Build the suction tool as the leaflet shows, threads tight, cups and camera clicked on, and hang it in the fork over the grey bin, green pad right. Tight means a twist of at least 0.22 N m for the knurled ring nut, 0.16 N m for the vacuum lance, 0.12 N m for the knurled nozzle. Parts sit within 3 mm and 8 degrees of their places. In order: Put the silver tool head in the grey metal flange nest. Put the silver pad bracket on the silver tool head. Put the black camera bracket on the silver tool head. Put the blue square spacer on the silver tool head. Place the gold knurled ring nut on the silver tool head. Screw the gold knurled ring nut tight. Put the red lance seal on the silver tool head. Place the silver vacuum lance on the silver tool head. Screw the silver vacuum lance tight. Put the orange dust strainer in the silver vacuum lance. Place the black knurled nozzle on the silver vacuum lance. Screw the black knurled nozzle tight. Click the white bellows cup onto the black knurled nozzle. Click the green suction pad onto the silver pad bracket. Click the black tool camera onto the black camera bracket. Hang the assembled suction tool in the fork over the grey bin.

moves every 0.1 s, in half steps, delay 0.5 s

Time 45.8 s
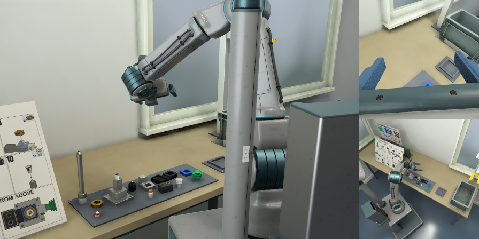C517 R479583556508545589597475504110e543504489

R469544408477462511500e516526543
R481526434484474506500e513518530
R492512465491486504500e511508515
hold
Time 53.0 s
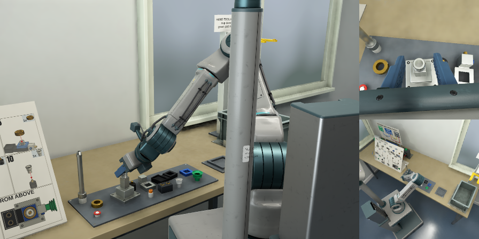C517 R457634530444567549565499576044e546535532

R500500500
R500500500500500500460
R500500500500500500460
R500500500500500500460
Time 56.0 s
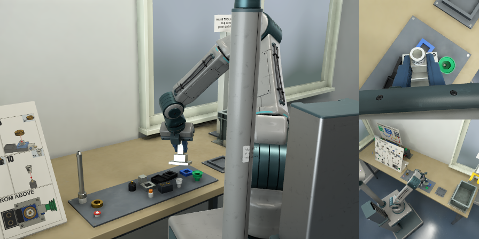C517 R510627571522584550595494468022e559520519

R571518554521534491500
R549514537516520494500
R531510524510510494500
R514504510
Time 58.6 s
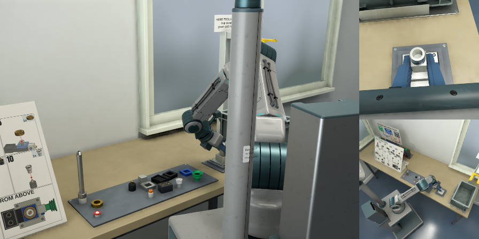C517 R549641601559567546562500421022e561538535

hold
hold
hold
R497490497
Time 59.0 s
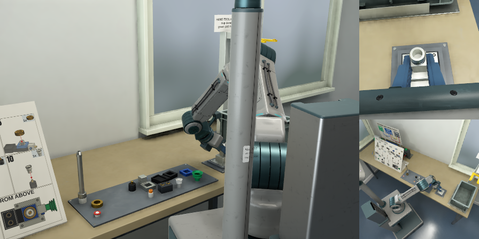C517 R549641601559567546562500421036e561538535

R491478494
R482458488
R474446479498500500500
R459442465490492500500
R443450453479484501500e496462466
R430466442467474500500e499468471
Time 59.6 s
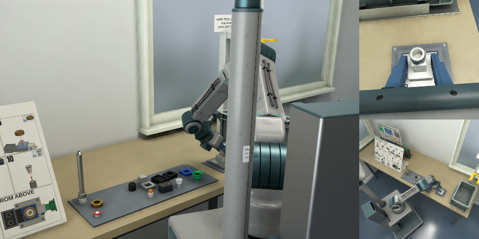C517 R549639601559566546562500421036e561537534

R423482434459466500518e499476479
R420492431454460501500e500482484
R420500429456458502500e502490490
R424504432458456504500e503498497
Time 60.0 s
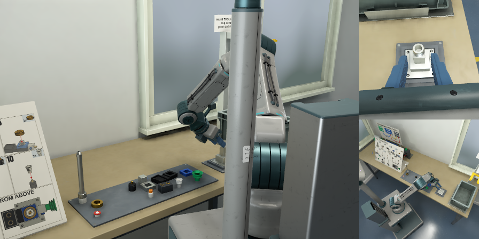C517 R541628595556569545566495425036e559529528

R423508434460454505500e504502501
R423510434461454507500e504508507
R423512434463452509500e505512512
R425514435465452510500e506516516
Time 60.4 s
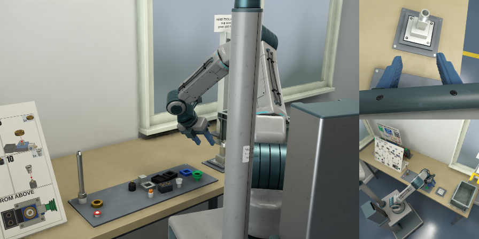C517 R525626581546581536582476449054e559525524

R427516435469452511500e505522522
R425518436470450513500
R424520438471448516500
R425524436473448516500
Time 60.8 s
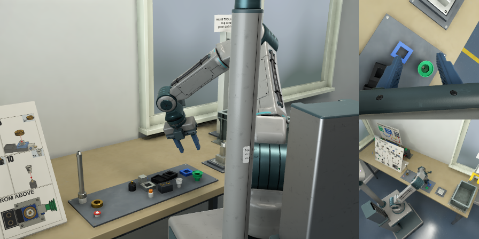C517 R510628568532591526594471485054e559526525

R426528439475448517500
R429532444479452518500e495552538
R440534452482458516500
R458530469489472512500
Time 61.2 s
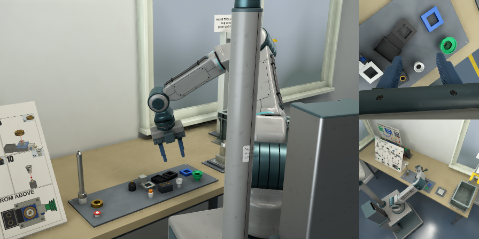C517 R495631555518597514595479524054e560531530

R477524484494486507500
R491514496
R498506500500498502500
hold
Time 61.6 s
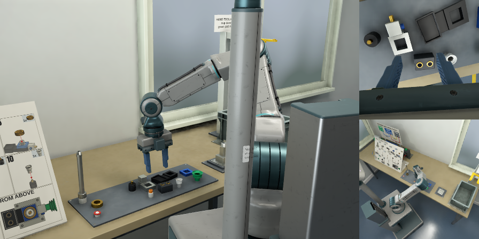C517 R482637544504600503583495556054e558541537

hold
hold
R497502503
R494506507
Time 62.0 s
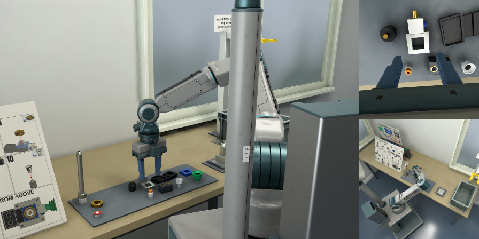C517 R478641542501600501579499561054e557544539

R492518508
R492528508498502500500
R494538507
R497544503500500500500
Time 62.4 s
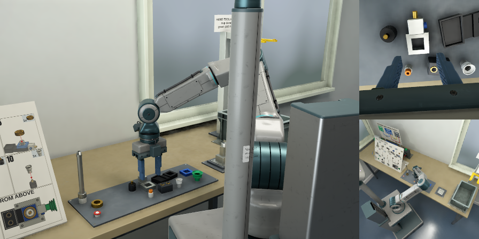C517 R478641542501600501579499562054e557544539

R502542500
R500532498
R500518500
R500506500
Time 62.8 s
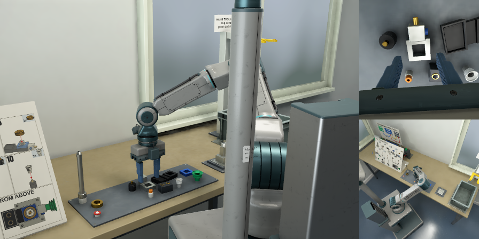C517 R477646544501600500579500561054e555547541

hold
R502498500500500500460
R500500500500500500460
R500500500500500500460
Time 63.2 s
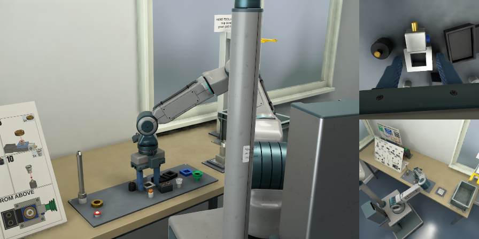C517 R477652544501600500579499561054e553551542

R500500500500500500490
R500500500500500500490
R500500500500500500490
hold
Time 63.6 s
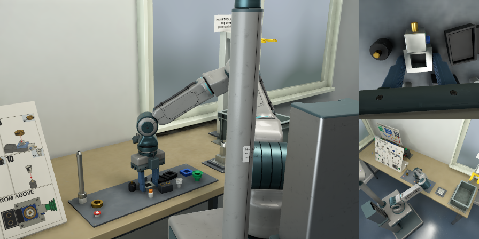C517 R477652544501600500579499561039e553550542

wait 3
R500490500e506500499
R502478500500502500500e509494496
R510460509500516500500
R522448518500536500500
R538446530500562500500
R550450539500580500500
R557460545500590500500e542456469
R559466547500594500500e538462470
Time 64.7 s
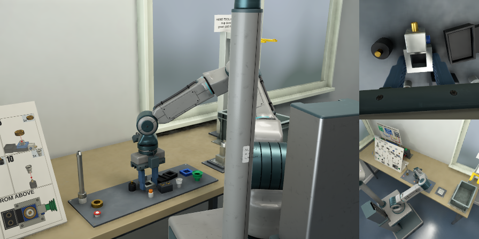C517 R477650544501600500580499560040e555549541

R559474547500594500500e532464471
R559476547500594500500e524464471
R557478545500594500500e519468472
R559480545500594498500e515470473
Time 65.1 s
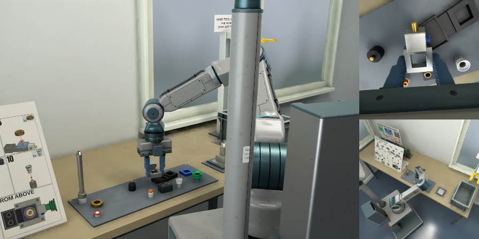C517 R485640550500600500598500520040e562539535

R557482545500592498500
R557484547500592500500
R557486547500592500500
R559486545500594500500
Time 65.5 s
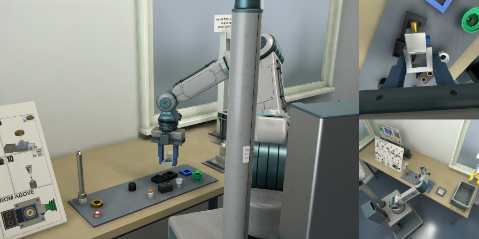C517 R497635559500600500590500456040e568532530

R557486545500594498500e504486484
R557486545502594499500
R557488545500592498500
R557490545500592500500
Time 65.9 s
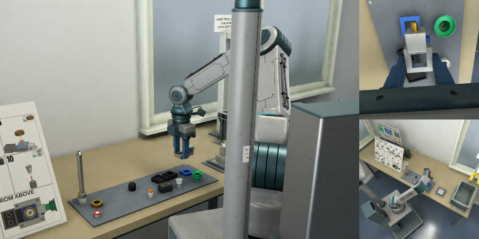C517 R508631568500600500545500411040e570527525

R557492545500592500500
R557492545502594500500
R555490544502594500500e500502502
R555492544500594500500
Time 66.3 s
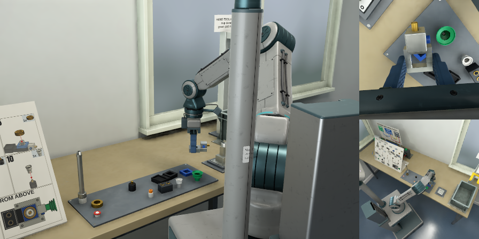C517 R519629578500600500482500402040e570524522

R557496545500592500500
R555496544500592500500
R554496542500594500500
R556496542500594500500
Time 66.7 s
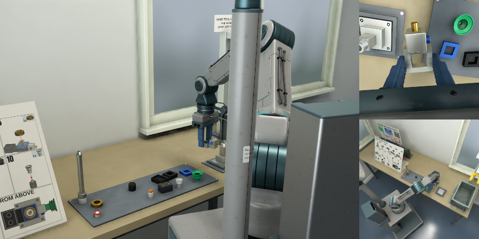C517 R531627586500600500426501433040e570524521

R556500542500594500500
R552500541500592498500e500518518
R547504536500586498500e500520518
R540508530500576500500
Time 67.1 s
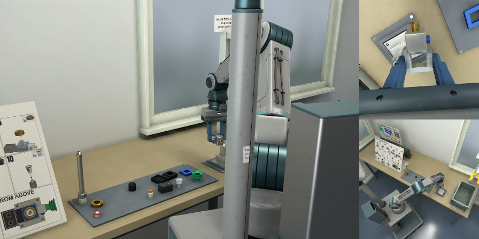C517 R542626595500600500400500491040e568526523

R526510521502554500500
R514510512502532500500
R503508503500514500500
R500504500500506500500
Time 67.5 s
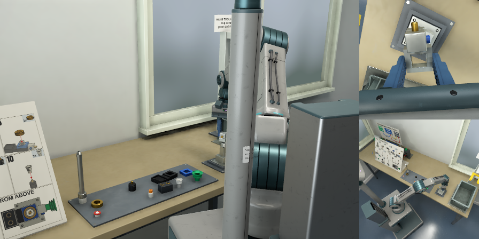C517 R552626604501600500415501553040e568529527

hold
hold
R493498494
R485500486
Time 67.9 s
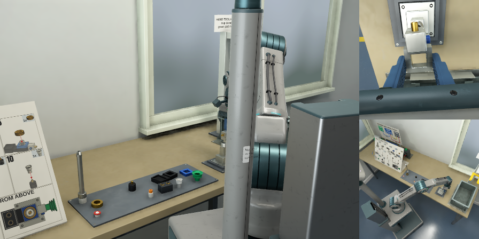C517 R557628607501600500438500578040e567531529

R471500474498500501500
R462500468
R465504473
R476506482
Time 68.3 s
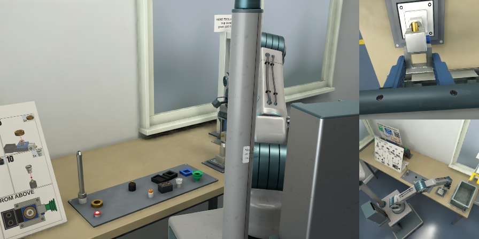C517 R557628607501600500439500579040e567531529

R490508491
R497508497500500502500
R500514498
R500522500
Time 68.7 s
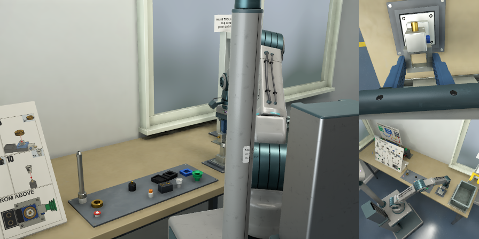C517 R551628603500600499439501579040e564528526

R500532500
R500538500
R500542500
R500540498
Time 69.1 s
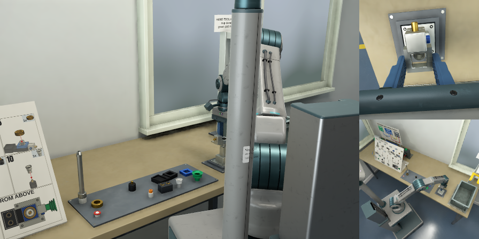C517 R549630601500600499439500579040e564528527

R500536498
R500526500
R500516500
hold
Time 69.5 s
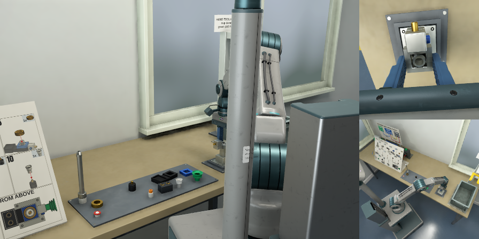C517 R549637601500600499439500579040e563531529

hold
R500500500500500500514
R500500500500500500512
hold
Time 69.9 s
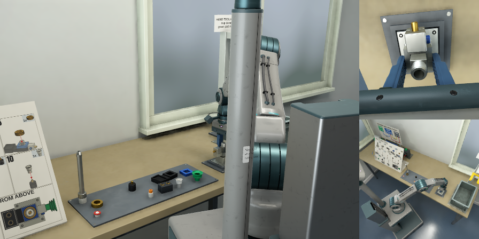C517 R549643601500600499439500579040e563534531

hold
hold
hold
R500490500
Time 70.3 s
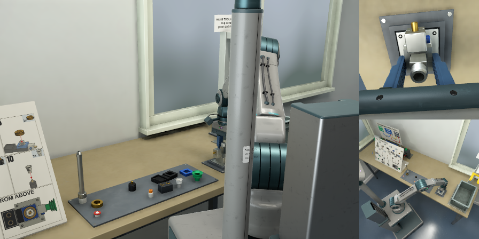C517 R549644601500600499439500579054e563534531

R500478500
R500458500
R499446498
R483438492495498505500
R465442481487496511503e511486488
R444458468479494518500
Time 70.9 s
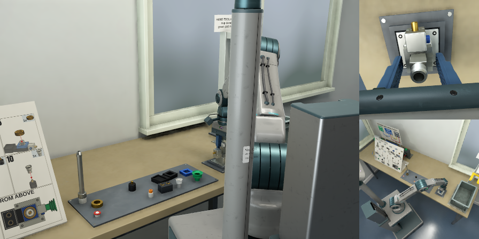C517 R549643601500600499439500579052e563533531

R430476458474492522500
R419492452471490526500
R417500451471492528500
R417508451473492528500
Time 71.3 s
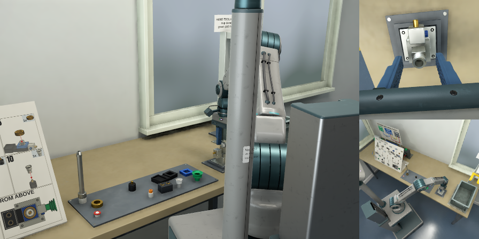C517 R547632600498600497438501578054e564528527

R417512451473492528500
R415516451472492530500e509542529
R417520451472492530500e511546531
R418526449474492531500e507550532
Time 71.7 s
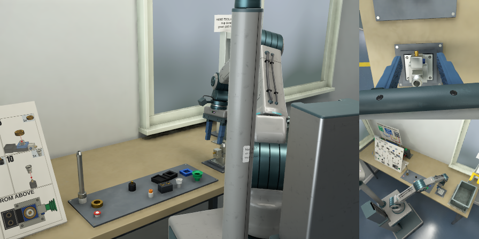C517 R533627591483596480433504574055e565531529

R416528449474492529500e500552533
R423534453477494525500
R436534460483496520500
R458530471488498514500
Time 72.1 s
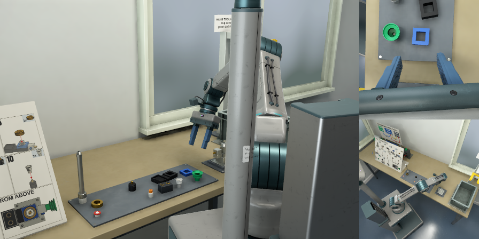C517 R516630581467586461429504570055e566538535

R478522482494500507500
R491512494
R499504498
hold
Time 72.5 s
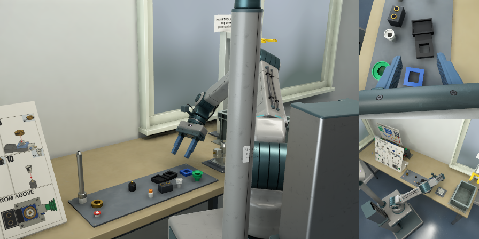C517 R500636572455571446425502566055e565548541

hold
hold
R495502495
R490506489
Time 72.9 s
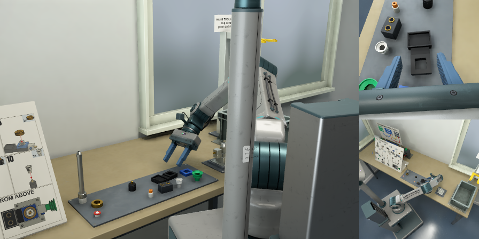C517 R496640569452566443424501565055e565551542

R484518482500500502500
R482528479
R487538485
R493540494
R500534500
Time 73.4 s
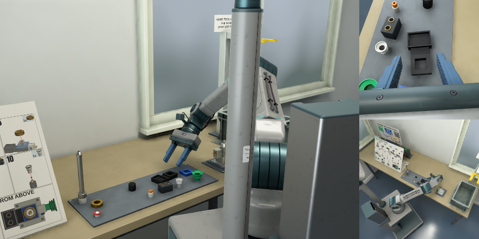C517 R495640568452566443424501565055e565551542

R502526500
R502514500
hold
hold
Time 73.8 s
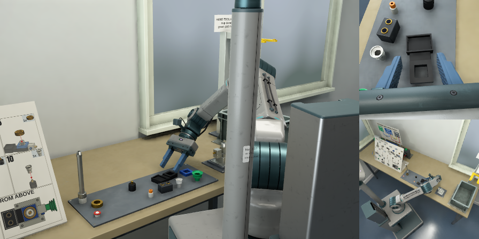C517 R493646565451566443424501565055e564554544

R500500498500500500460
R500500500500500500460
R500500500500500500461
hold
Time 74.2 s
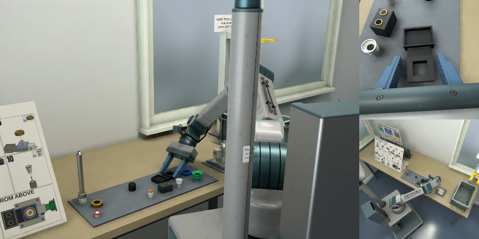C517 R493651565451566443424501565055e563557545

hold
hold
R500490500
R500478500502500500500
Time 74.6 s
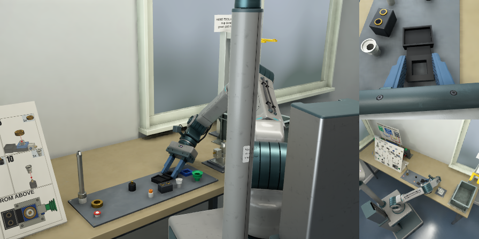C517 R493651565451566443424500565039e563557545

R502458500506498501500
R509442504510492500500e509458480
R521424513526476502500
R534418523542460506500
R544422529554446507500
R552436533557438503500
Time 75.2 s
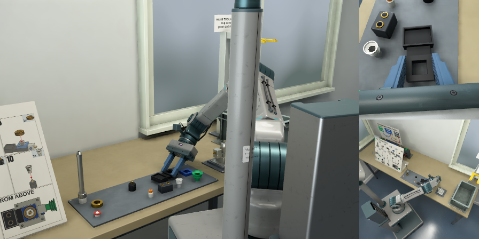C517 R493647565451567444424499565039e564553543

R556450534557432502500
R556460534554428497500
R556468534549424493500e502462467
R553472536544422488500e501468471
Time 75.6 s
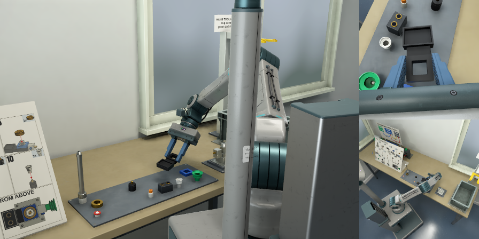C517 R499632569461579452411482543039e565540536

R555476536541420485500e500472473
R555476536538420480500e496472472
R555480536530420477500
R555482536527420472500
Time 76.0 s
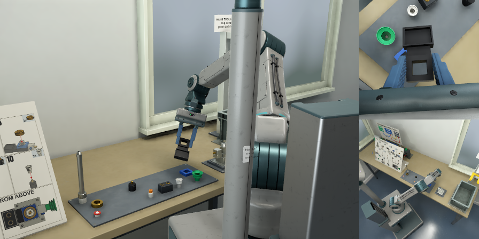C517 R510623576481594471403477488039e566530528

R555488536522418468500
R556488534517418463500
R556492534512422458500
R555494536509424455500
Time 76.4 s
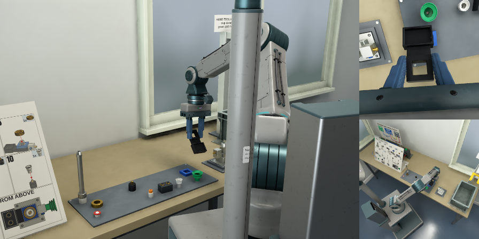C517 R521618583504600492424498435039e566525523

R553496536506424450500e490496500
R555502536501426447500
R556510534495430443500
R554518534494436441500
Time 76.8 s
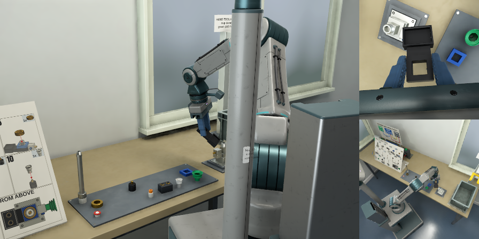C517 R532616590527595513473520406039e564521520

R544530529493446445500
R536540523493458453500
R523540514495476470500
R511530505497488485500
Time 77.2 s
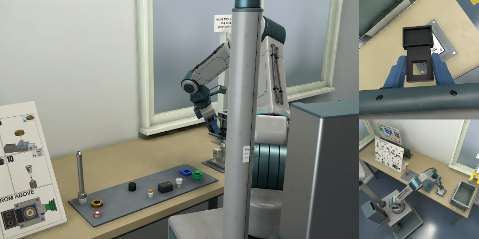C517 R543616597547582533531520407039e562521520

R504514501
hold
R500500500
hold
